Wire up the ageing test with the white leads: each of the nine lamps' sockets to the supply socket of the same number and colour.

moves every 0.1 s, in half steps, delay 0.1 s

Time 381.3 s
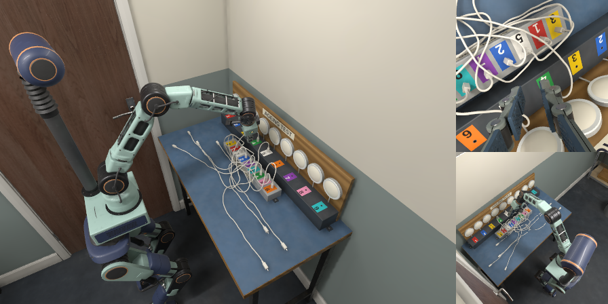C541 R518706506506588546474456586024e435617449

R461508535498526525500
R463512534498526525500
R463516534498528525500
R463516534498528525500
R463518534500528526500
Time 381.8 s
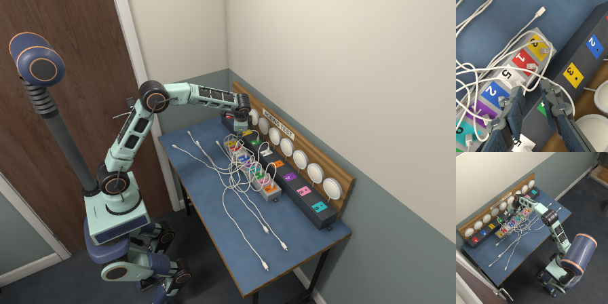C541 R508709515497589545508456589024e433617455

R464520533500528526500
R465522531498526525500
R467524531498526525500
R469528532498528525500
R469530532498528525500
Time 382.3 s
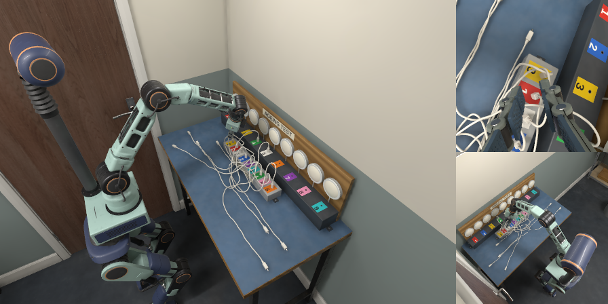C541 R499715524488588546541463583024e433620460

R469530530498528525500
R470534529498528525500
R472536529498528525500e505516524
R476536531498528525500
R477536529499528523500
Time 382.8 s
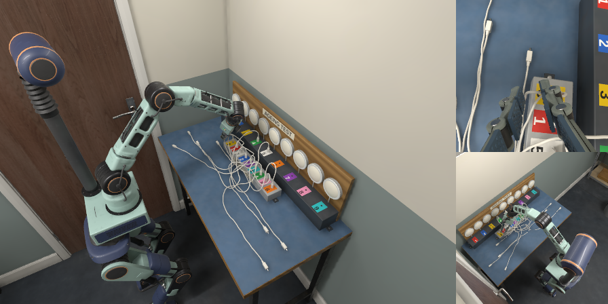C541 R491724533480585549569477569024e435624465

R479538528499528523500
R479538528500528526500
R484536526500528526500
R490528518499522522500
R493518512499514513500
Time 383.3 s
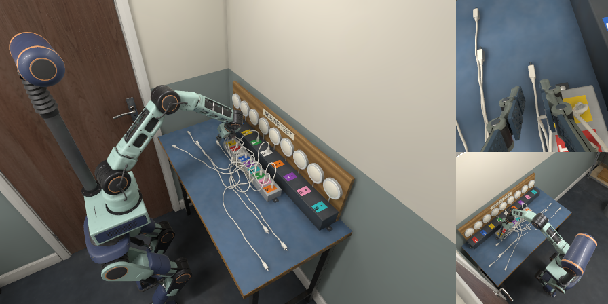C541 R486734540474580554588496548024e438630470

R497510507499508506500
hold
hold
hold
R489522519500500500494
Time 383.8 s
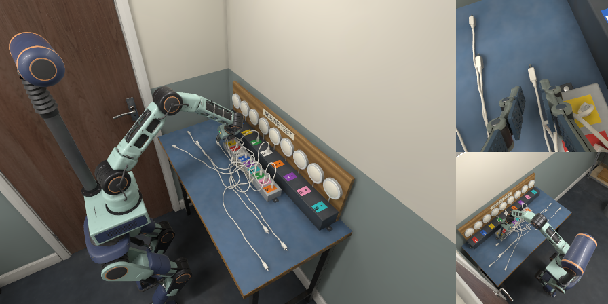C541 R485736541473579555590500544024e440632471

R482546538
R476556546
R481552540
R486542529
R491532516
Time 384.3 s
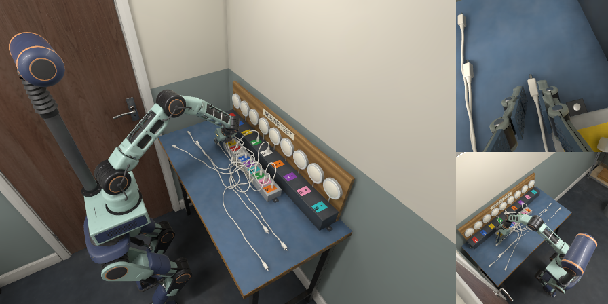C541 R481748551473579555590501544018e441638476

R497522507
R498514504
R499510502
hold
R497510501499500502491
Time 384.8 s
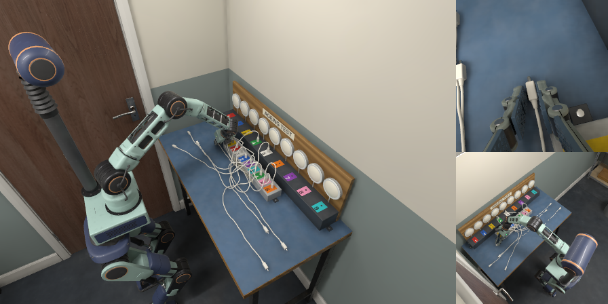C541 R480751552473579556590500543018e442640478

R497510501499500502491
R497510501499498502492
R496508498497498501494
R496508498497500501494
R496508498499500502494
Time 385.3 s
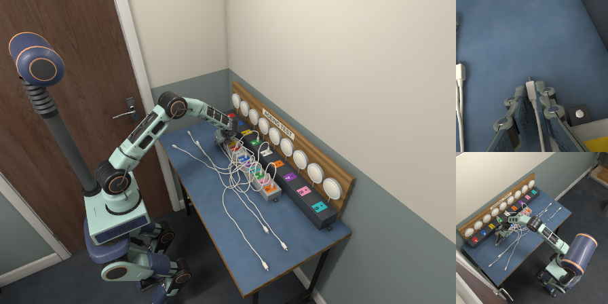C541 R481751553474579555590500543011e442641478

hold
hold
hold
hold
R499484497495496491500
R501456494491492481500
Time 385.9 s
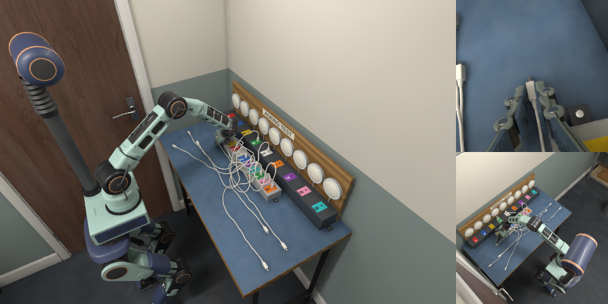C541 R480751552474579555590499544011e442641478

R512422488488490471500
R523406477486490468500
R531402470486490468500
R532406466486490468500
R536412461483492469500
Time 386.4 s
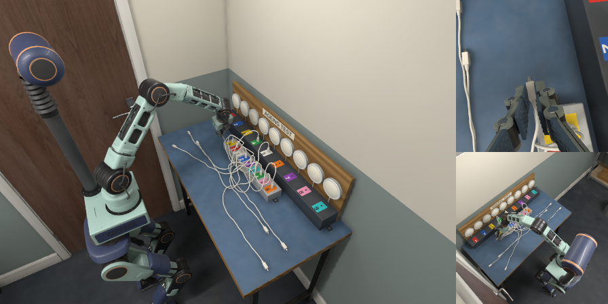C541 R485731548491589545584483551011e428625476

R542418459482492471500
R545422456482492471500
R549426451482494471500
R551434448481494472500
R554440445480494472500e473488497
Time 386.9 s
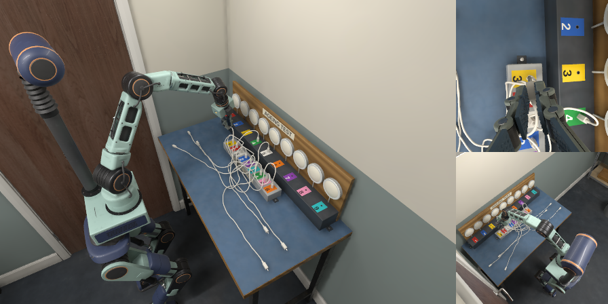C541 R497707534516594530572468562011e415615471

R559450443479494473500e478492499
R560458441479494473500e487494499
R564468438479494473500e494496499
R565474439478494475500e497500503
R568482438477494477500e501504507
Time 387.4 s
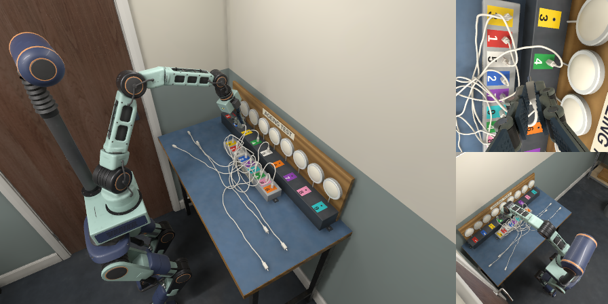C541 R513695518537592513560466572011e411612470

R568492438477494477500e504508511
R571500437477494477500
R572508439476494479500
R573516442476494481500
R572526448476494481500
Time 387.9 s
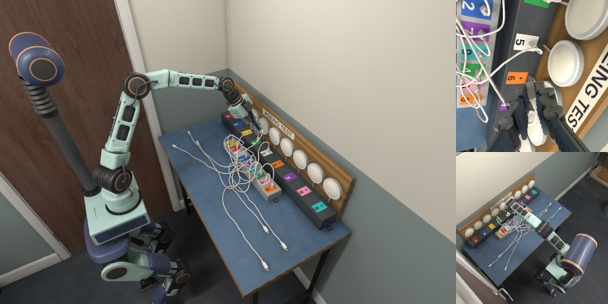C541 R532694501554584496549472583011e414615473

R573540453474492480500
R570554463473492482500
R560570471472492484500
R549582482474490484500
R531586494474490484500
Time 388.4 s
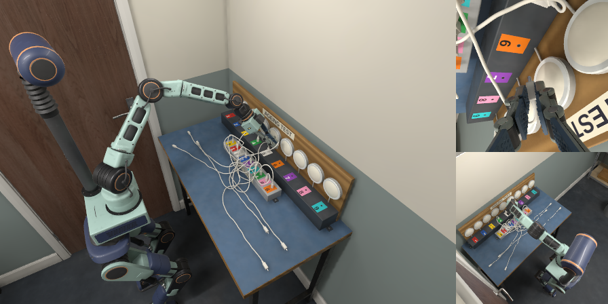C541 R549706491566573482541486590011e422627483

R517580501473490486500
R505560504481492489500
R500540500489496495500
R498520499496498498500
hold
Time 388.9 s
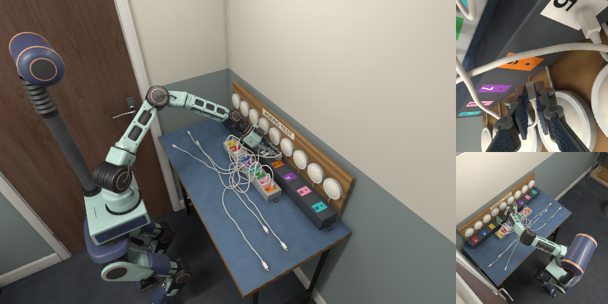C541 R553724490574562474532501595011e422644497

hold
hold
hold
R500504500
R501510503
R501514503
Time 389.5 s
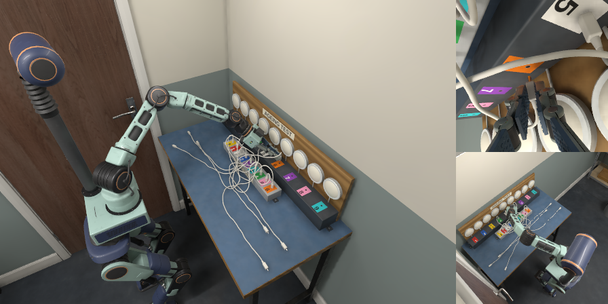C541 R553724490575562474532500595011e422645498

R501512503
R500510500
R500510500
R500512500
R500512500
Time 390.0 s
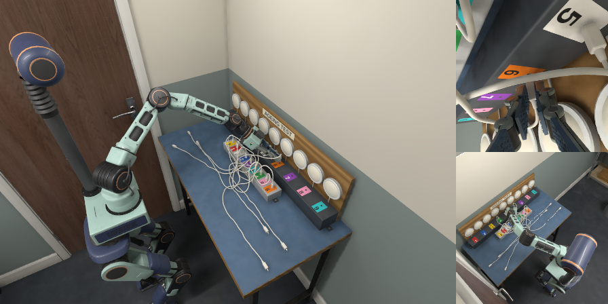C541 R554727491575562474532500595011e423647499

R500512500
R498514499
R497518501
R497520501499500502500
R497522501
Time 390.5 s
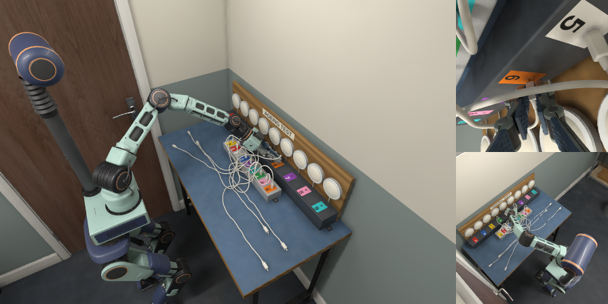C541 R554729491575561474532500595011e423649500

R497526501
R497528501
R497528501
R496532500
R496536500
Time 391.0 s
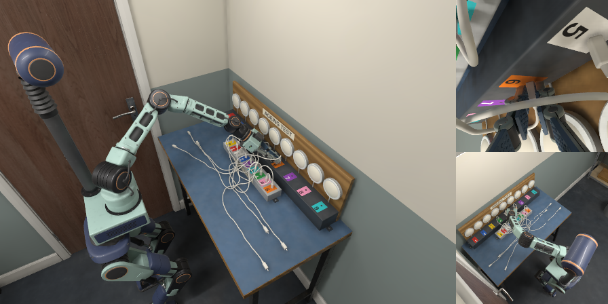C541 R553730491576560474532500595011e423651501

R495542502
R495546502
R502504501500500504500
hold
hold
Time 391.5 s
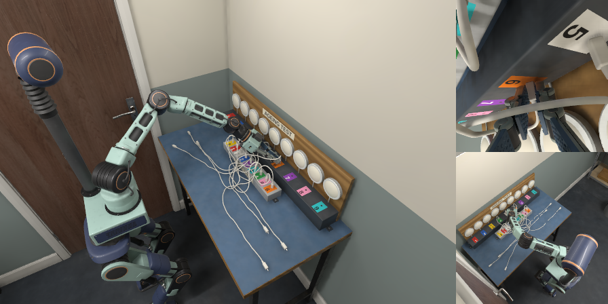C541 R553730491577559474532500595011e422651502

hold
hold
hold
R497500501500500504500
R497496501
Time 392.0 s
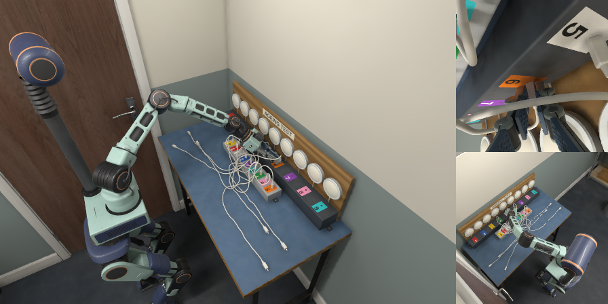C541 R554730491576560474532501595011e422650501

hold
hold
R500498500500500500500
hold
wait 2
R497498501500500500513
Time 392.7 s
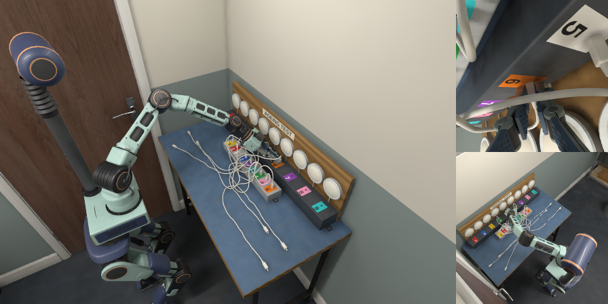C541 R554730491575561474532501595011e423649500

hold
hold
R501502498
R495496502
R477482508
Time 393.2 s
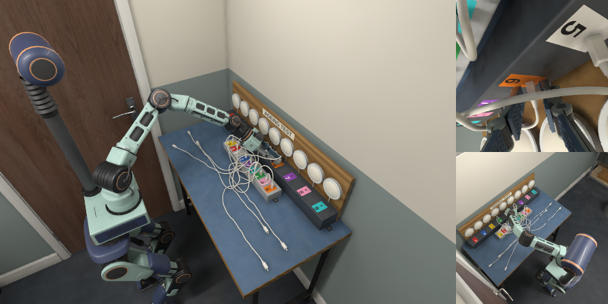C541 R553730491575561474532501595024e423649500

R454462515503502503500
R436448523509504510500
R424442530514508517500
R419444537520510524500
R417450541522512529500
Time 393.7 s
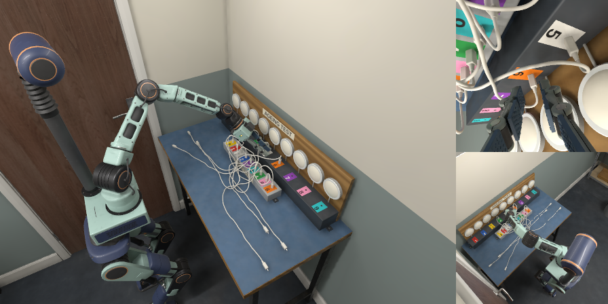C541 R538718497568570477536496593024e414636496

R416458542524512530500
R416466549524512530500
R414474552526512531500
R414480552526512531500
R417486551524512530500
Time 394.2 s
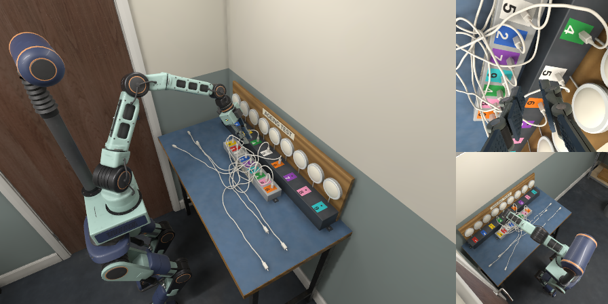C541 R516709509545589490548486587024e409620482

R415492555524512530500
R416498558524512530500
R417502556524512530500
R417508556526512531500
R418512554526512531500
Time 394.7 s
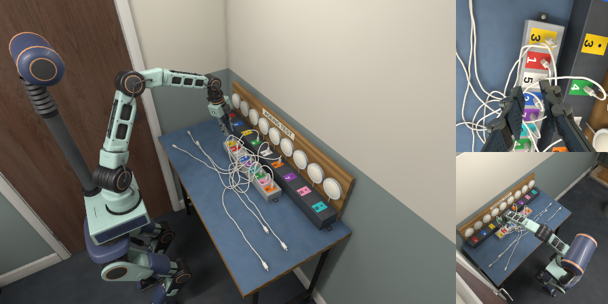C541 R493708524520598507561481577024e408615476

R417518556526512531500
R420522555525512528500
R421528553524512530500
R421530553524512530500
R425536553525512528500
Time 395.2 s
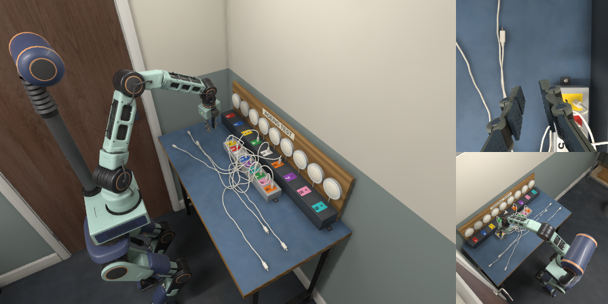C541 R471714539496595529574483565024e408613472

R425540553525512528500
R428546552525512528500
R431552553527512529500e526520516
R435556555527512529500
R441556555525512528500
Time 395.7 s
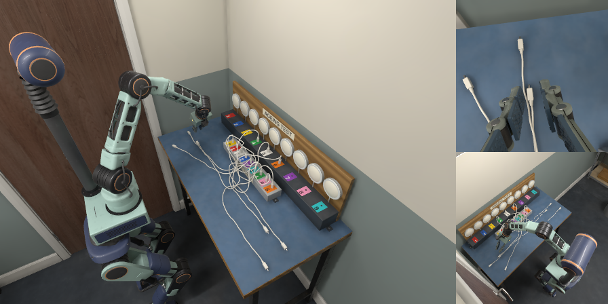C541 R452726554477582552585490552024e413615473

R452554551524512530500
R467548542524510526500
R481536529516508518500
R490522518509504510500
R496510509
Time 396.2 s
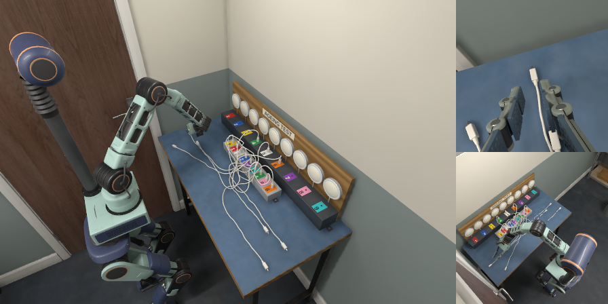C541 R442739566467565568590500544024e425625479

hold
hold
hold
R491518522500500500494
R482536542
R475544552
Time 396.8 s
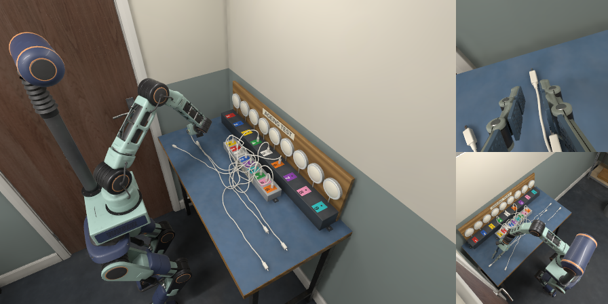C541 R441740568466564569590500544022e426628481

R478540545
R483534534
R491530522
R495520511
R498514506
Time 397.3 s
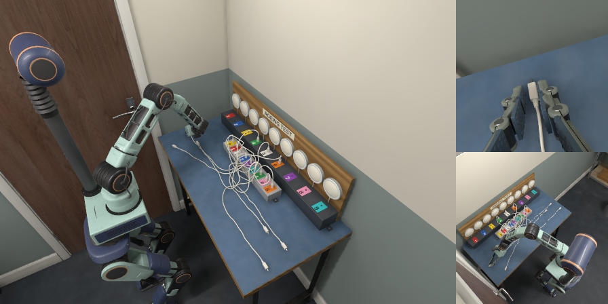C541 R436751579466564569590501544018e427637488

R498510504
hold
R497508503500500500482
hold
hold
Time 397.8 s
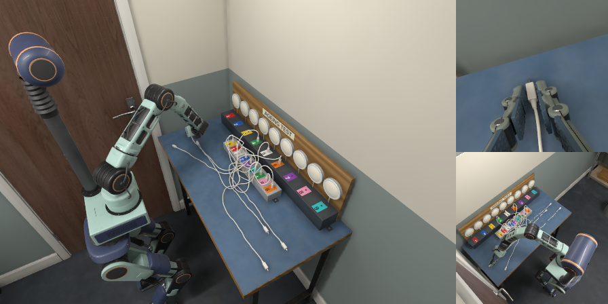C541 R436752579467564570590500543017e428637489

hold
hold
hold
hold
hold
R497484501495496491500
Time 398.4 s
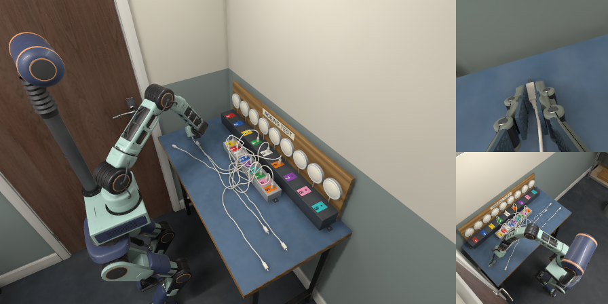C541 R436752579467564570590499543011e428638489

R501456498493492482500
R513420495492490473500
R527402488489490469500e431430473
R535398485487490468500e429436474
R540400482486490468500e436448472
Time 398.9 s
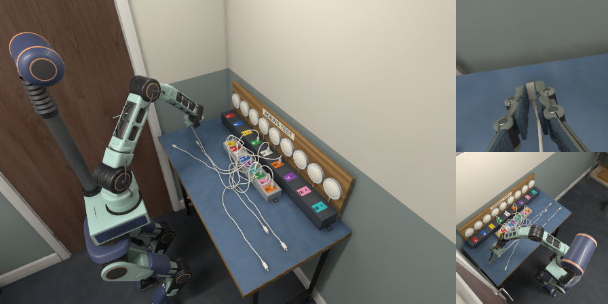C541 R440734578477574562585484550011e417625485

R547404481486490468500
R553408479483492469500
R559414475483492469500
R562422472482492471500
R569430471482494471500
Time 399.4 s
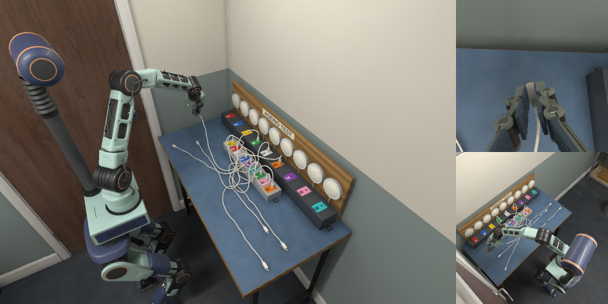C541 R454709572496587549573469561011e403615478

R574438471480494472500
R577450468480494472500
R582462466479494473500
R589474466477494473500
R590484467476494474500
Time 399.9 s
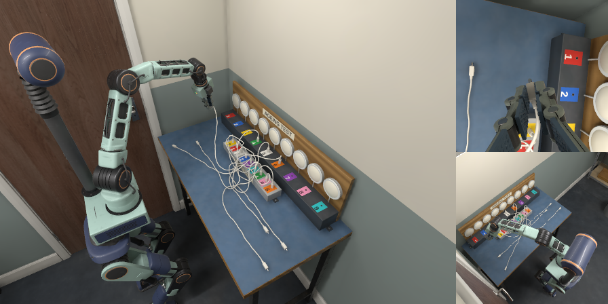C541 R474694563516593532561465571011e401615479

R591496471476494474500
R591504476476494474500
R591516480474492476500
R591528485471492477500
R589542490471492477500
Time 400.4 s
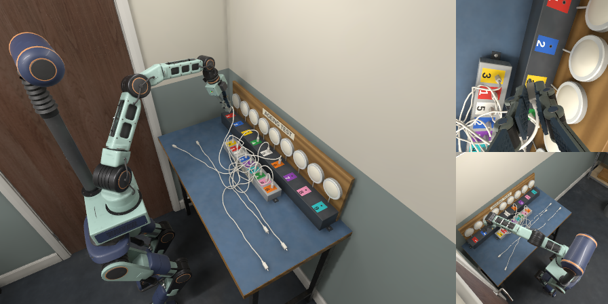C541 R499695555536593511549472583011e408624488

R586552498473492477500
R574566506472492479500
R560578508469490480500
R540584513467488479500
R523578512469488480500
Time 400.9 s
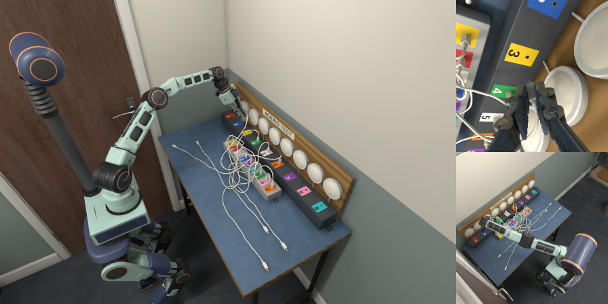C541 R518712556552585489537489592011e419647501

R509560508478492486500
R502538505488496493500
R500518500494498498500
hold
hold
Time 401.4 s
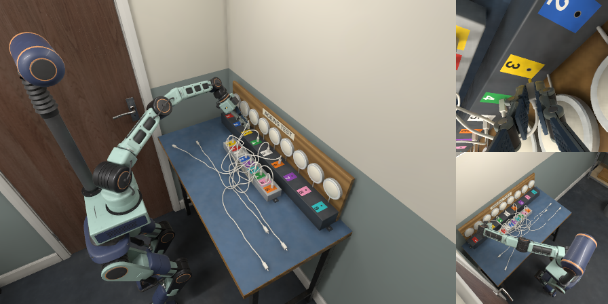C541 R520723558560577479532500595011e419662508

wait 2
R499502502
R499508502
R499512502
R499512502
R499510502
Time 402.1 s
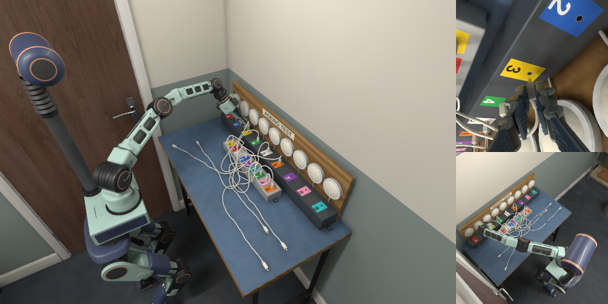C541 R520725558560577479532500595011e419663508

R501510503
R502510501
R500512500
R498512499
R498512499
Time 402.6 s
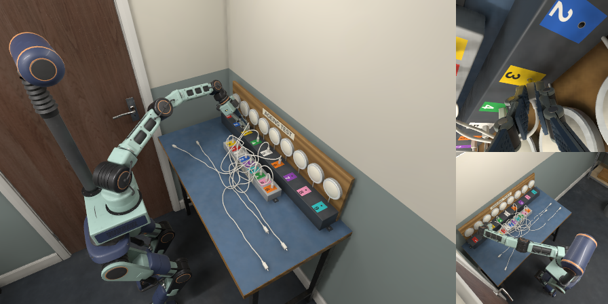C541 R520727558560577479532500595011e420665508

R500516500
R498520499
R497524501
R497526501
R497530501
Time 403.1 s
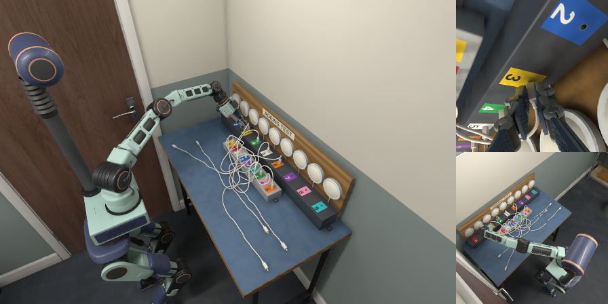C541 R520728558562576479532500595011e419665509

R496532500
R496536500
R495540502
R495538502
R495542502
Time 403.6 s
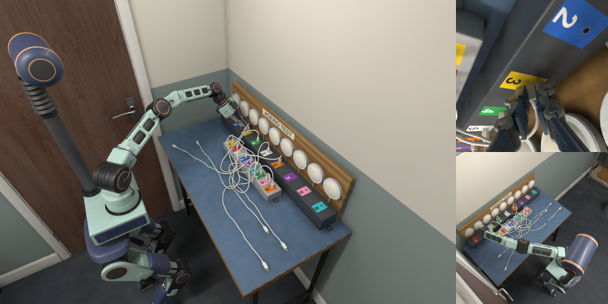C541 R520730558562575480532499595011e418666509

R495546502
R503506503499500502500
hold
hold
hold
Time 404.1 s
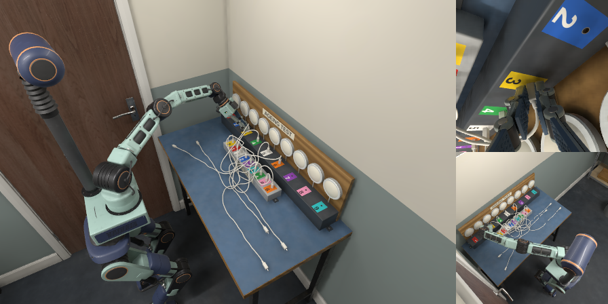C541 R520730558562575479532500595011e418666509

hold
hold
R503502503
R503498503
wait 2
R503498503501498498513
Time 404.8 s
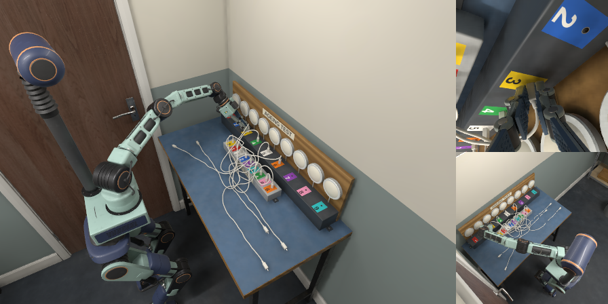C541 R520730558562576479532500595011e419666509

hold
hold
hold
R493494501
R482482505
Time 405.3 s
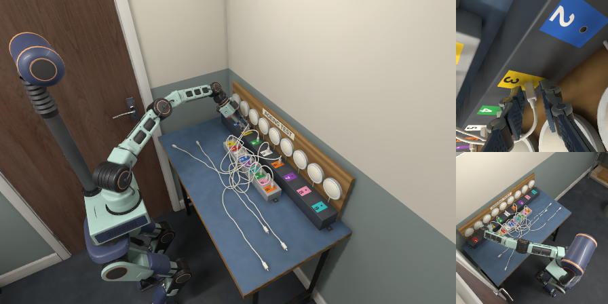C541 R521729559562575480532500595024e418665509

R472464510503502503500
R463450510510506511500
R457444510516510518500
R455442509520512524500
R454444506522514529500
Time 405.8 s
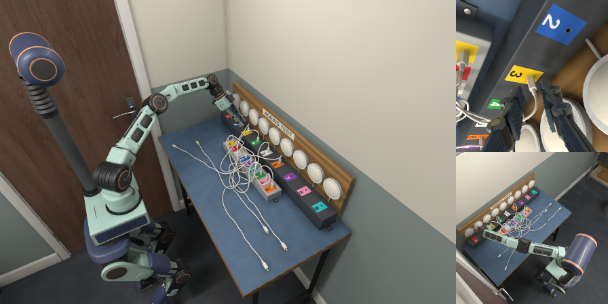C541 R513719561556581483536495593024e416657507

R450446500522514529500
R447454492523512527500
R443458486523512527500
R442466477522514529500
R439478469522514529500
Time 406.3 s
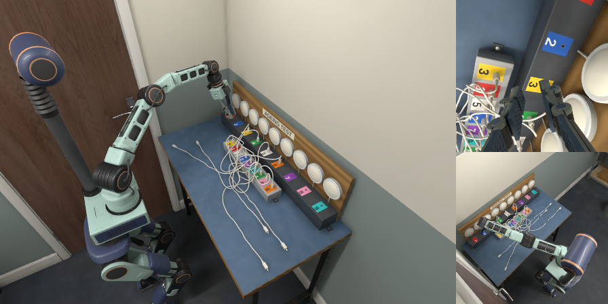C541 R499706560533594497549486586024e416641499

R438490462522514529500
R439500459522514529500
R445512457522514529500
R449522456522512529500
R451530457523512527500
